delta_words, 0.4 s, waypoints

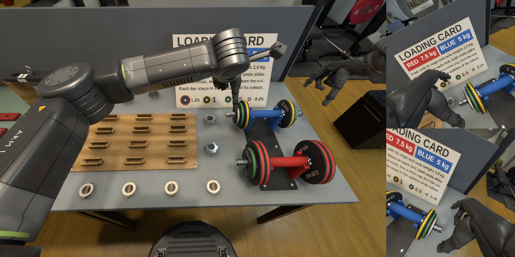R 415 340 420, -26 96 -10, -3 10 99, 68, tips 15 -7 124, 19 102 125, 5 51 102, -10 40 66, -22 39 60. L 130 339 408, 25 97 1, 3 0 -100, 96, tips 15 12 123, 24 -106 124, 6 -106 125, -10 -40 66, -21 -39 59. Base. Head -2 47. Camera 1323, 0 79 62, 100 0 0

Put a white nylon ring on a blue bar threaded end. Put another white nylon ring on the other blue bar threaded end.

R down 1 near 1 tipright 1 open 28t500495499i504504499m501556523r500500500l501500499 L down 1 near 1 tipaway 0t500500500i500500500m500500500r500500500l500500500 B500500500
